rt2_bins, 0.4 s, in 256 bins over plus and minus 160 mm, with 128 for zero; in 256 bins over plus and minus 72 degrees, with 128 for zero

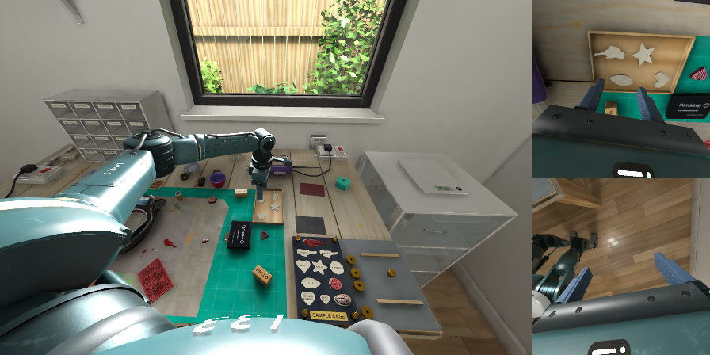R 267 -460 213, -2 0 -100, 31 -95 -1, 110. L 555 292 51, -2 1 -100, -97 -25 1, 57. Base. Head 28 40. Camera 105 39 548, 68 36 -64, 46 -89 0

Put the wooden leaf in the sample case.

0 128 128 128 128 128 128 0 127 128 111 128 128 129 122 128 128 128 128 128
